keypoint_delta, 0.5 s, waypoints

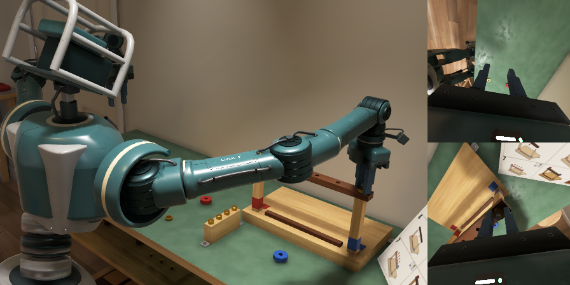R 400 528 1052, 1 100 0, 31 0 -95, 23. L -317 430 1466, -1 100 0, 69 1 73, 39. Base. Camera 764, 1 36 93, 100 -2 0

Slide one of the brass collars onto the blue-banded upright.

R500494500495500515505500485 L500500500 B500500500
